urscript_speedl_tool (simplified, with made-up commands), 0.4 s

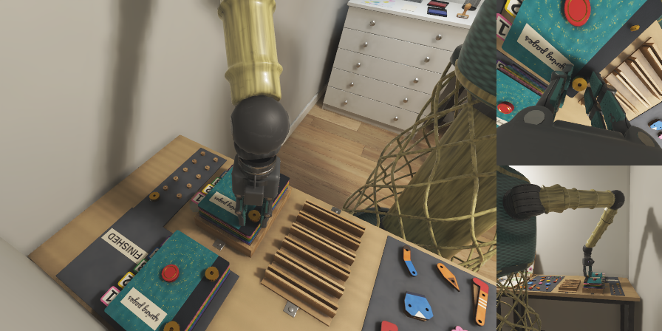R 26 474 315, 1 100 1, 99 -1 -10, 31. Base. Camera 1375, 2 72 69, 100 -3 0

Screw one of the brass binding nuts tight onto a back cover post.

speedl(in_tool([0.000, 0.000, 0.000, 0.00, 0.00, -0.01]), a=5)
rq_move(227)
set_base([0.000, 0.000, 0.000])
